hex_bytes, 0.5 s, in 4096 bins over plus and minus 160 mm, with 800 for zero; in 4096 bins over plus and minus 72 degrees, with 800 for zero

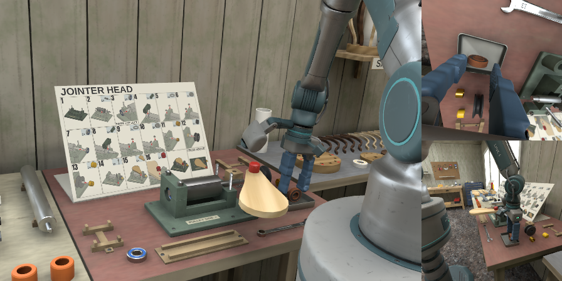R 233 437 1032, -12 99 -5, -90 -13 -41, 48. Base. Camera 1283, 2 30 95, 100 -8 0

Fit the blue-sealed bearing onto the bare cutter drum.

8048C830E800800800761800800800
